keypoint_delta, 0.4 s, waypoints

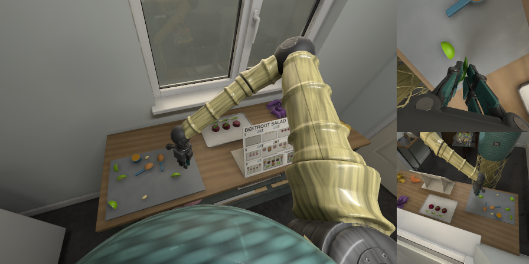R -75 719 419, 0 100 -1, 53 1 85, 12. Base. Head -15 48. Camera 816, 0 74 67, 100 0 0

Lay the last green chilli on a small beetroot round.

R584501589496499513509499488 B500500500
